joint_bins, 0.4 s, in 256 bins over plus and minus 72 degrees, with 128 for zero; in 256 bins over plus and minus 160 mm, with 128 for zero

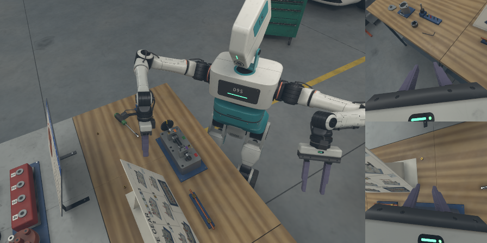R joints 126 52 -119 94 -79 71 88, 564 -295 134, 35 6 -93, -70 -64 -31, 41. L joints 123 76 -98 118 -102 91 50, 485 399 192, 54 19 -82, 21 -97 -10, 50. Torso joints 313. Base. Camera 1046 186 1025, -59 -33 -73, -44 90 -5

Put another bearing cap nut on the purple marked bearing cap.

115 128 125 118 115 100 79 83 128 128 128 128 128 128 128 99 128 128 128 128
